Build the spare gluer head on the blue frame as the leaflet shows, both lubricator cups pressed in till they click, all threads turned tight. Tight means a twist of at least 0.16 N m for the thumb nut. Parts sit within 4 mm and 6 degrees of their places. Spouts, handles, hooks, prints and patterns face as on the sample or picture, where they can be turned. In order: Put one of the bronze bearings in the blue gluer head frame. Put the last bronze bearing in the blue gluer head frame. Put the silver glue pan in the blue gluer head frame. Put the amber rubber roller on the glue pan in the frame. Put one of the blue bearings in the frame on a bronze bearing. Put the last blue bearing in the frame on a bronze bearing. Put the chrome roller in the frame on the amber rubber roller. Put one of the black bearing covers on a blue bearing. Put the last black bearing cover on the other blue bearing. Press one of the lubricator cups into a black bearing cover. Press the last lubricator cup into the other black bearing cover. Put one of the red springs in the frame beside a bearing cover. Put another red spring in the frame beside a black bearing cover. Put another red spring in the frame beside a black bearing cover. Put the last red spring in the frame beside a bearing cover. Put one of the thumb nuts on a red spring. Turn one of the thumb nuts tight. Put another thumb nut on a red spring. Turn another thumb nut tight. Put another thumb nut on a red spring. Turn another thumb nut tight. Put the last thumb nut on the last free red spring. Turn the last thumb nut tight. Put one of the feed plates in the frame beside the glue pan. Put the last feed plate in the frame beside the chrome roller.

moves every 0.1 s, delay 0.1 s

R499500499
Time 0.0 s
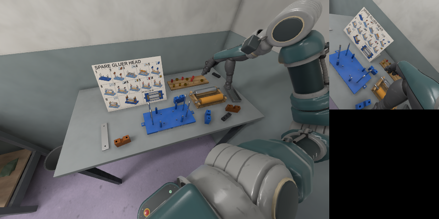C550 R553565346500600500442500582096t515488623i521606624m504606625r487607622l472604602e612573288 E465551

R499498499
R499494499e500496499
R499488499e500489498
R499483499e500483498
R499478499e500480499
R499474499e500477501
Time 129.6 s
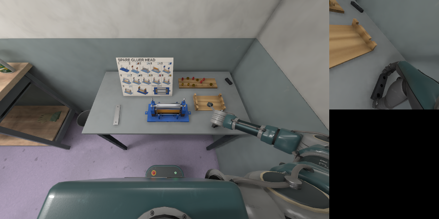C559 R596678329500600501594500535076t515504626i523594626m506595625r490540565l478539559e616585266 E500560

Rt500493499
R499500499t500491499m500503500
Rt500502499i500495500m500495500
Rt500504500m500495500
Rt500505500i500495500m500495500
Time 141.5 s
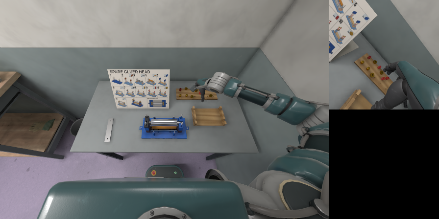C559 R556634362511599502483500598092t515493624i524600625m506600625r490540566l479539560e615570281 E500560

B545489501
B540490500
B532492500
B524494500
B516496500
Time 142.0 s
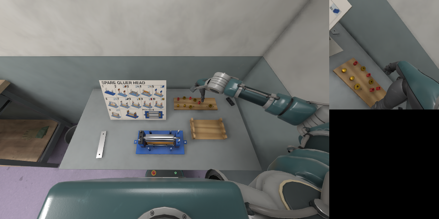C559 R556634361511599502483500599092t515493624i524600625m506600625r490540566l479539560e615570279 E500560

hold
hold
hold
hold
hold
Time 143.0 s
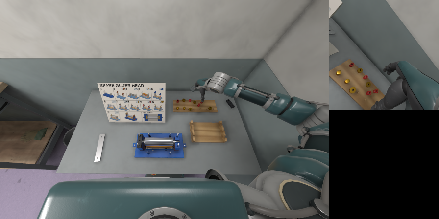C559 R556634362511599502483500598092t515493624i524600625m506600625r490540566l479539560e615570280 E500560

R521507502500498499500
R535513504500498498500
R542516504501498498500
R547517504501497498500
R547517504500497498500
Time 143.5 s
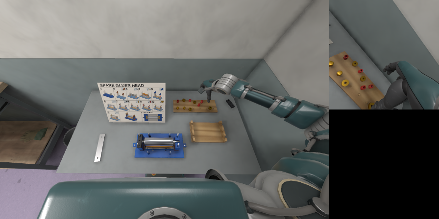C559 R569639364513599503480500598092t515493624i524600625m506600625r490540566l479539560e618569275 E500560

R547517505501497498500
R546518505501497498500
R547517504501498498500e502497497
R547517505501498498500
R547517505501497498500
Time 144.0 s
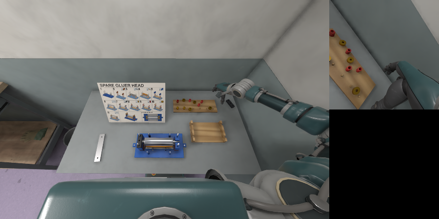C559 R594649367516599504475500597092t515493624i524600625m506600625r490540566l479539560e620568271 E500560

R546518504501497498500
R546518504501497498500
R545520504501497498500
R542523504501497497500
R536526503501497497500
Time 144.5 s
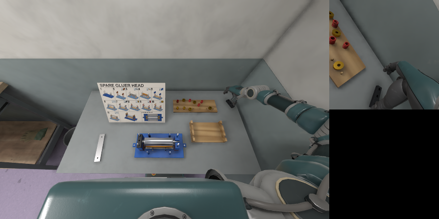C559 R620659370518598506470499595092t515493624i524600625m506600625r490540566l479539560e618571273 E500560

R524524502
R513520500500498499500
R504510499
hold
hold
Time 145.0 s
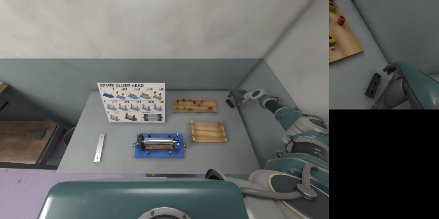C559 R632670372520598507467500594092t515493624i524600625m506600625r490540566l479539560e612582277 E500560

hold
hold
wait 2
R497498498
hold
hold
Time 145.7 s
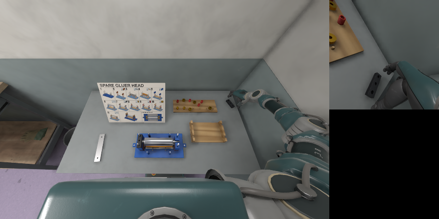C559 R632670372521598507467500594092t515493624i524600625m506600625r490540566l479539560e612582277 E500560

hold
R497503501
R496509503501498500500t500502500i500497500m500497500
R495516503t500503501i500498500m500498500
R496519502500498499500t500515502i500493501m500493500r500500498l500500498
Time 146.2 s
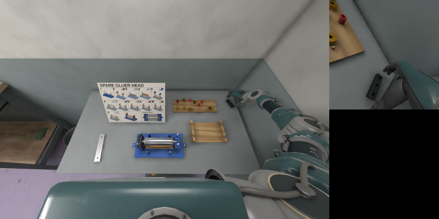C559 R631673373520598509465499594089t516494625i524598626m506599625r490540566l479539560e610584279 E500560

R497515500t500503500i500498500m500498500r500499500l501500500
R497509498t500509501i500495501m500495500r500500499l500500499
R499503498t500521499i499488500m500488499r500500497l500501498
Rt501531498i499483501m500484499l501500497
Rt500491498i500505499m501505500r500500502l500500502
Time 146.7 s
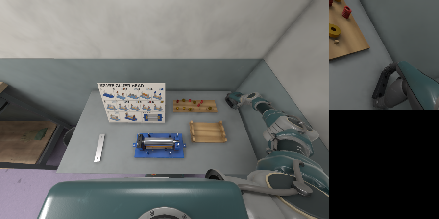C559 R631679374521597509464499593069t515507626i523591626m506591625r490540563l479539557e605590282 E500560

Rt500494499i500501500m500498500r500500503
Rt500511500i500494500m500490499r500501500l500500501
Rt501529498i499484500m500482498r500500497l501500497
Rt501533497i499483500m500482498r500500497
Rt501533496i499483500m500480497r500500497
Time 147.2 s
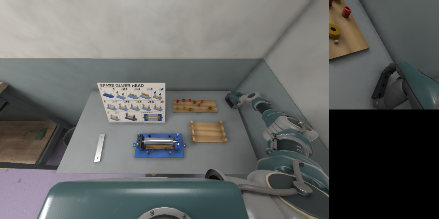C559 R631679374521597509464499593069t516506626i523590626m506589625r490540563l479539557e605590282 E500560

Rt501533495i499483499r500500497l501500498
Rl501501498
Rr500500497l500500498
Rl500500498
hold
Ri500485500r500501498l500501498
hold
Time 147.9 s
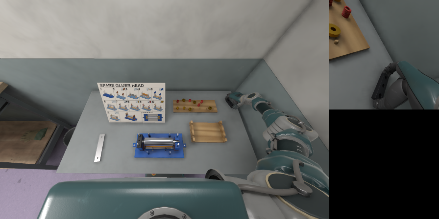C559 R631679374521597509464499593069t516505625i523589626m506589625r491541557l479540552e605590282 E500560

R499498498
Rr499501499l500501499
R498498498
hold
Rr500502499l500501500
R498495498
R498490498
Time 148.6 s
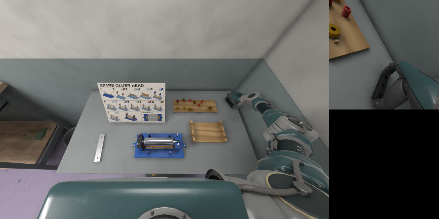C559 R631679374521597509464499593068t516505625i524589626m507589625r490543556l478542551e605590282 E500560

R494479497500501500500
R487467494500502500500e525467485
R479459489500503500500
R471460484500504500500
R465464481500504500500
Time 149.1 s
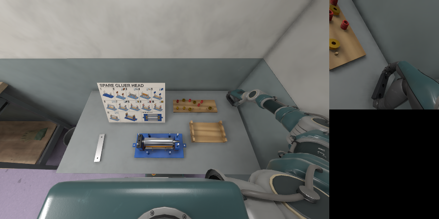C559 R626667371521597508466500594068t515505625i524589626m507589625r490543556l478542551e615577276 E500560

R462468480500504501500
R461470480500504501500
R460470479499504501500
R460468479500504500500
R459468479500504500500
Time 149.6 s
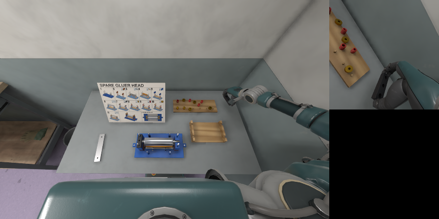C559 R608651362521597506473500596068t515505625i524589626m507589625r490543556l478542551e623564265 E500560

R459468479500504500500
R459469480500504500500
R462471481500504500500
R470477484499503500500
R479483489499502501500
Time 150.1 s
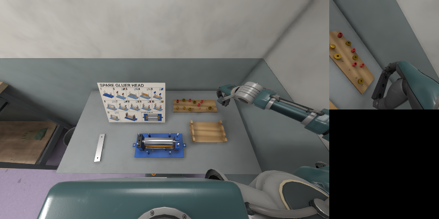C559 R588635351522597506480499598068t515505625i524589626m507589625r490543556l478542551e625560259 E500560

R489492494
R496497498500500500500
Rt502534496
hold
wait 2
R498500499
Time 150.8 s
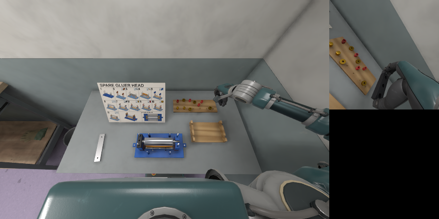C559 R583630348522597504481500598068t516505625i524589626m507589625r490543556l478542551e625559259 E500560

R498501499
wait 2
R499499499
hold
B495502500
B483508500
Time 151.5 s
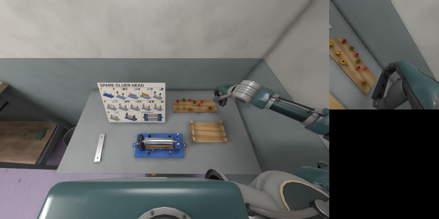C559 R583631348522598504481500598068t516505625i524589626m507589625r490543556l478542551e625560259 E500560

B468515500
B456521500
B449524499
B447524499
B452522500
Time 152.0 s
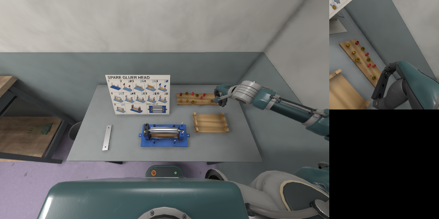C559 R583630348522597505481499598068t516505625i524589626m507589625r490543556l478542551e627559262 E500560

B462518501
B475512500
hold
hold
hold
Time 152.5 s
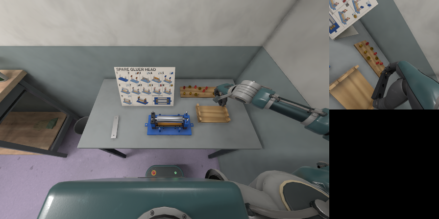C559 R583631349522597505481499598068t516505625i524589626m507589625r490543556l478542551e626560261 E500560

hold
hold
hold
hold
hold
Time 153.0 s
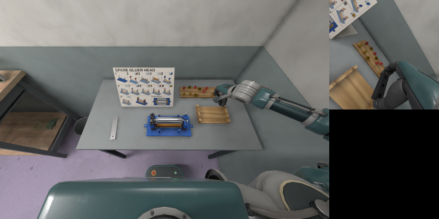C559 R583631348522597505481500598068t516505625i524589626m507589625r490543556l478542551e625560259 E500560

hold
hold
hold
R488499495500501500500
R477498491500502500500
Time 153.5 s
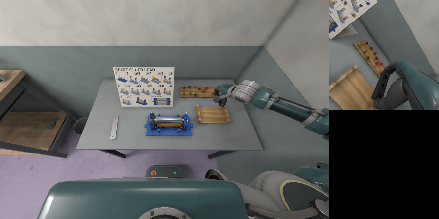C559 R583631348522597504482500598068t516505625i524589626m507589625r490543556l478542551e625560259 E500560

R463498484500503500500
R454498480500505500500
R449499477500505500500
R449499477500505500500
R449500476500505500500e483517532
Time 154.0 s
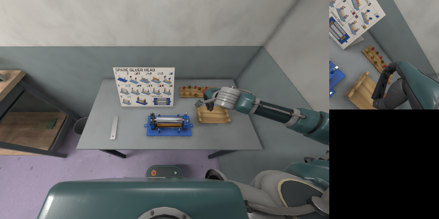C559 R562630339522598503489500599068t516505625i524589626m507589625r490543556l478542551e623565267 E500560

R449501477500505499500
R452506478500505499500
R456512480499505500500
R469516485499504500500
R482515491t503534496i498484500
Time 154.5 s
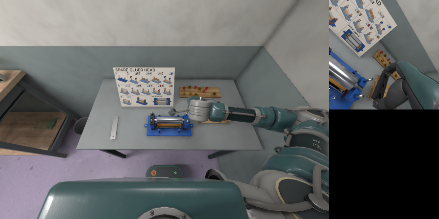C559 R538634328522598501498500600068t516505625i524589626m507588625r490543556l478542551e611577284 E500560

R492510495500501500500
hold
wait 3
Rt500534495
hold
R500499499
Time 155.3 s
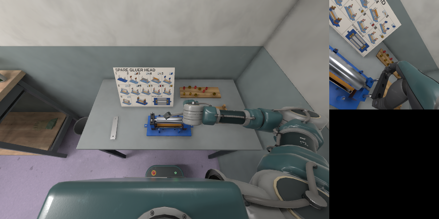C559 R535637327522597500499500600068t517505625i523589626m506588625r490543556l478542551e606582287 E500560

hold
hold
hold
R499501499500498499500
R499503499500497499500t499534495i500485499
R499506499
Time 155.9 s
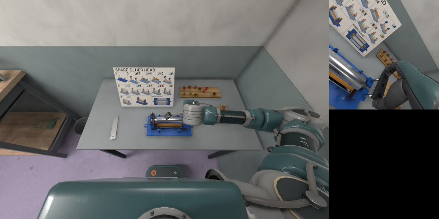C559 R536638327523597501497500600068t516505625i523589626m506588625r490543556l478542551e607581287 E500560

R499507498500499500500
R498507499
R499505499
R499503499
hold
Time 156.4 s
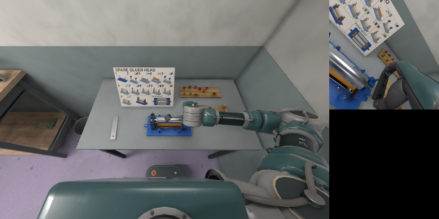C559 R536641327523597501496500600068t515505625i524588626m507588625r490543556l478542551e607583286 E500560

hold
hold
R499505499e501498500
R500510499t502534496
R500517499
R501523498
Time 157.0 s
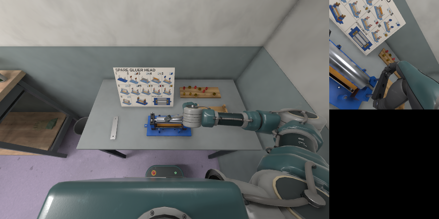C559 R536644327523597501496500600068t515505625i524588626m507588625r490543556l478542551e607583286 E500560

R501522499
R500517499
R500510500
R500506499t500526498i499489500m499487498
Rt500509500i500496500m500495499
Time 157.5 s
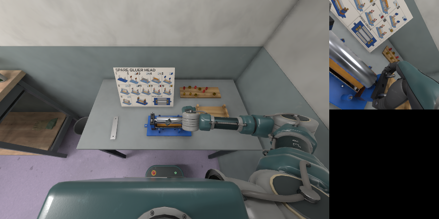C559 R536653327523597500496500600068t517505625i524588626m507588625r490543556l478542551e606587285 E500560

Rt500499500i500501500m500501500
Rt500499500i500501500m500501500
Rt500499500i500502500m500502500
Rt500499500i500502500m500502500
Rt499495500i500506500m500507500r500499501l500499501
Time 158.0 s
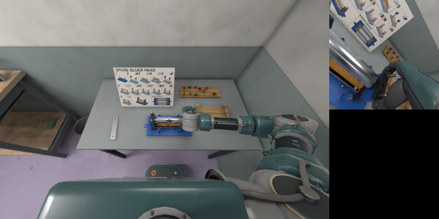C559 R536654327523597501496500600073t517502625i524591626m507590625r490543556l478542551e606587284 E500560

Rt499493500i500506500m500507500r500499502l500500503
Rt499496500r500498506l500499504
Rt499499500i500502500r500499504l501498506
Rr500497504
Rr500498503l500500502
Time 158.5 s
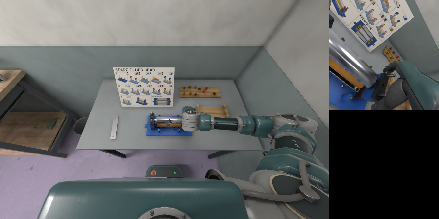C559 R536654327523597501496500600087t516496625i524597626m507597625r490541561l478540556e606587284 E500560

Rr500499503l500500502
hold
Rr500500502
R499498499r500501501l501499501
R499491499r500501501
R499482499
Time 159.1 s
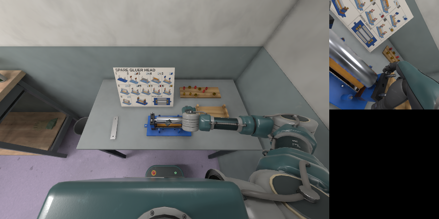C559 R536654327523597501496500600087t516496625i524598626m507597625r490539565l478539560e606587285 E500560

R499471500e505486504
R500463502500498500500t499501500i500498500m500497501e508480504
R503460512500494501500t499507500i500492500m500491501
R507463522499490503500t500510500i500489500m500488500
R511472535499487504500t500509499i500489499m500489499
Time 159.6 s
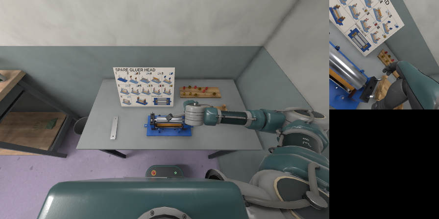C559 R537638329522597502492500600081t515498625i524594626m507594626r490540566l479539560e609579286 E500560

R514480544499485505500t500509500i500489500m500488500
R515486549499485505500t500510500i500488500m500488500
R515489548499485505500t500510500i500488500m500489500e506483497
R512492540500488504500t500509500i500495500m500494500e503488500
R509494529500491503500t500505500i500498500m500499500e501493501
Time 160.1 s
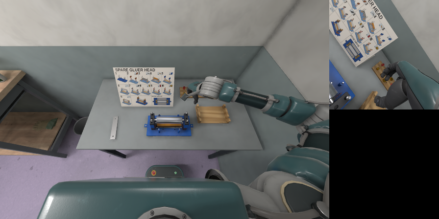C559 R543628351514599503467501594045t515515625i524575625m507574625r490540566l479539560e614568282 E500560

R504497514t501507499i499495500m499495499r500500499l500500499e500497501
Rt500501500i500498500m500499500r500500501
R499500499501500500500t500504500i500498500m500498500
Rt501516497i499493498m500493498r500500499l500500498
Rt500502500i499500500m500501500r499500500l500500501
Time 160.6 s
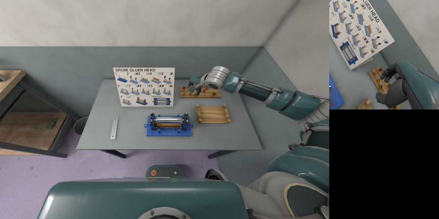C559 R546627359510599505460500591033t515522625i524570625m506570625r490540566l479539559e614566283 E500560

Ri500502500l500500501
R499504498i501504501r500500501e501503499
R499510498e500510500
R499517499e500517500
R499522499t500499500e500521500
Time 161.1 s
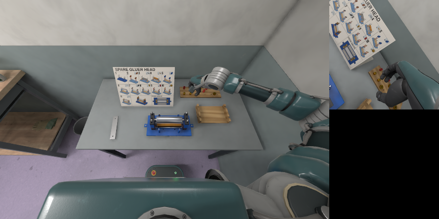C559 R546627359510599505460500591031t515524624i524570625m506570625r490540566l478539560e614566283 E500560

R499527499e500525500
R499526499e500526500
R499525499e500525500
R499522499e500523500
R499522499e500523500
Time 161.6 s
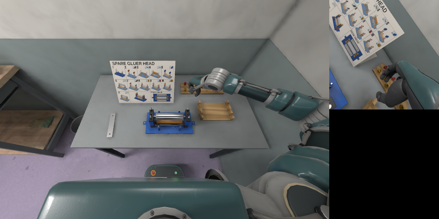C559 R546629359510599505460500591032t515523624i524570625m506571625r490540566l478539560e614567283 E500560

R499521499e500523499
R499520499e500521499
R499518499e500518500
R499519499e500519500
R499518499e500520500
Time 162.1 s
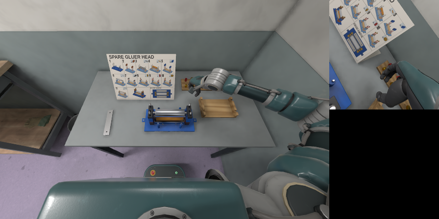C559 R546629359510599505460500591032t515523624i524570625m506571625r490540566l478539560e614567283 E500560

R499515499e501519500
R499509498e501514499
R499503499
hold
hold
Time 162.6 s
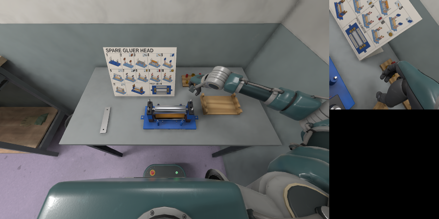C559 R546627359510599505460500591032t515523624i524570625m506571625r490540566l478539560e615566283 E500560

hold
hold
R502500506499497500500
R505499516499494501500
R508499529499491503500
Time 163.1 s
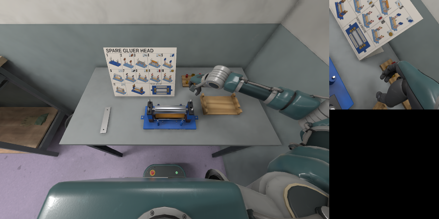C559 R547627361510599504457501590032t515523624i524570625m506571625r490540566l478539560e614566283 E500560

R511499538498488504500
R513499543498486504500
R513501544498486503500
R513506541498486503500
R511511536498487503500
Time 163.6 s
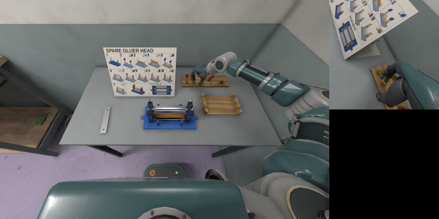C559 R553627382503600501438501579032t515523624i524570625m506571625r490540566l478539560e608566291 E500560

R508514525499490502500
R504513514500493501500
R501507504
R500502500
hold
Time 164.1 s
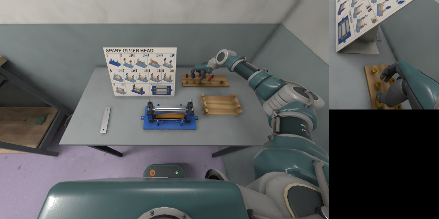C559 R556633392500600500428500570032t515523624i524570625m506571625r490540566l478539560e599571300 E500560

R500500499500500500500
hold
hold
R497504500
R495509502t500502500i500497500m500497500
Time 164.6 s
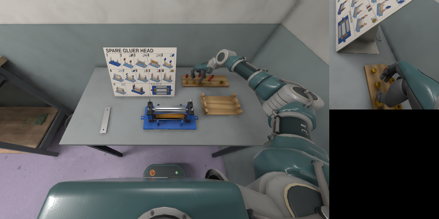C559 R556633392500600500428500570032t515523624i524570625m506571625r490540566l478539560e599572300 E500560

R494516504t500505499m500498499r500500499
R495518504t500502500m500498500
R497515501t500504499i500498499m500498499
R498509499t500499501i499500500m500500501
R499504499t500499500i500501500
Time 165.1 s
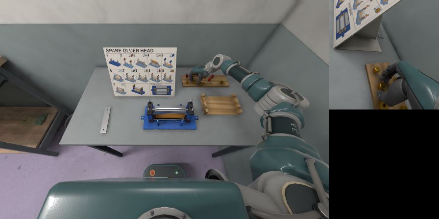C559 R554641394500600500428500570025t515527624i524567625m506567624r490540566l478539560e595576301 E500560

Rr500500501
hold
Rt500502500i500498500m500497500
Rt500504500i500496500m500494499
Ri500496500
Rt500504500i500495500m500495500
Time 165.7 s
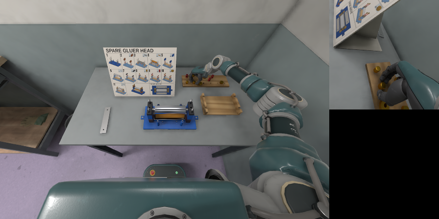C559 R554642394500600500428500570021t515529624i524565625m506564625r490540566l478539560e594576302 E500560

Rt500503500i500495500m500496500
Rt500503500i500495500m500496500
Rt500503500i500495500m500495500
Rt500499500i500495500m499500500
Rt500501500i500499500m500499500
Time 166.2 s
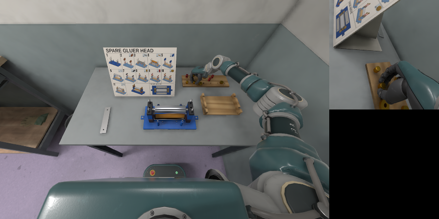C559 R554642394500600500428500570012t515531625i524558626m506559626r490540566l478539560e594576302 E500560

Rt500508498i499498499m500497498r500500499l500500499
Rt501513496i499496498m500494497r500500497l501500497
Rt501510497i499496498m500495498
Rt501510497i499495498r500500497l501501497
Rr500500497l501501497
